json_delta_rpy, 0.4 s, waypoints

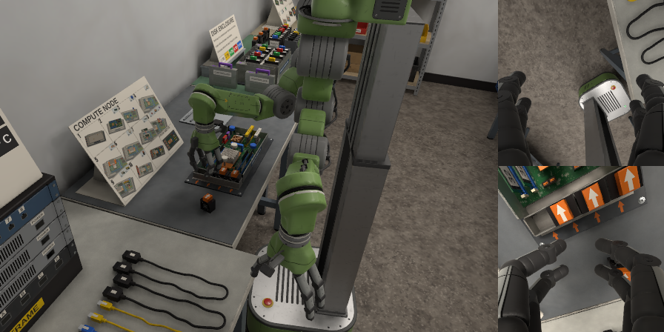R 400 100 92, 1 1 -100, -82 57 0, 33, tips 18 -24 147, 18 25 147, -18 25 146, -18 -25 146. L 115 607 179, 0 0 -100, 81 -58 0, 126, tips 18 74 147, 18 -74 147, -18 -74 147, -18 74 147. Base. Camera 157 1145 863, 8 -81 -58, -99 -12 4

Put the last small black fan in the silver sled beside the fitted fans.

{"right": {"position": {"x": -3.8, "y": 33.6, "z": 0.6}, "rotation": {"roll": -0.4, "pitch": -0.3, "yaw": 37.2}, "grip": 0.27, "thumb": {"thumb_x": 0.0, "thumb_y": -0.1, "thumb_z": 0.0}, "index": {"index_x": 0.0, "index_y": 0.7, "index_z": -0.1}, "middle": {"middle_x": 0.0, "middle_y": 0.1, "middle_z": 0.0}, "ring": {"ring_x": 0.0, "ring_y": 0.3, "ring_z": 0.0}}, "left": {"position": {"x": -0.1, "y": 0.0, "z": 0.0}}, "base": {"forward": 0.2, "left": 0.5, "turn_left": 0.0}}
